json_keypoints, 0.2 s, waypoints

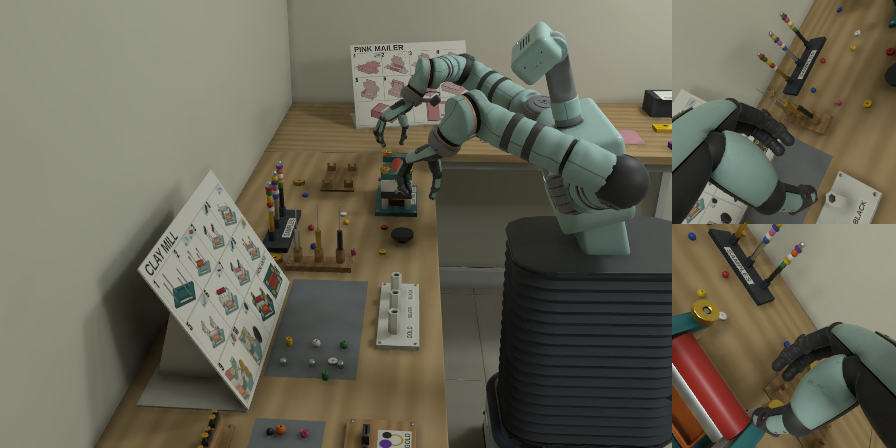R 522 -142 160, 0 0 -100, 97 25 0, 37, tips 12 14 104, 20 64 105, 5 64 105. L 452 360 228, 0 0 -100, -91 43 0, 40, tips 12 -13 104, 20 -66 105, 5 -66 105. Base. Camera 469 1680 783, 10 -90 -43, -99 -10 -2
{"right": {"points": [522.1, -142.5, 280.3, 494.8, -149.5, 160.2, 549.7, -135.2, 160.3], "thumb": [12.3, 14.4, 104.5], "index": [20.2, 63.6, 105.4], "middle": [5.5, 63.8, 105.2]}, "left": {"points": [451.7, 359.3, 348.0, 424.4, 372.5, 228.0, 478.9, 346.9, 227.9], "thumb": [12.5, -13.0, 104.2], "index": [19.8, -65.8, 104.7], "middle": [5.0, -65.9, 105.1]}, "base": [0.0, 0.0, 0.000]}

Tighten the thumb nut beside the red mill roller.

{"right": {"points": [508.8, -111.3, 281.6, 483.1, -122.6, 161.6, 534.6, -99.9, 161.6], "thumb": [12.6, 14.5, 104.5], "index": [20.4, 63.3, 105.4], "middle": [5.5, 64.2, 105.6]}, "left": {"points": [452.1, 359.6, 347.7, 424.8, 372.7, 227.8, 479.0, 347.2, 227.7], "thumb": [12.6, -12.8, 104.0], "index": [19.7, -66.2, 104.7], "middle": [5.0, -66.1, 105.1]}, "base": [0.0, 0.1, 0.000]}
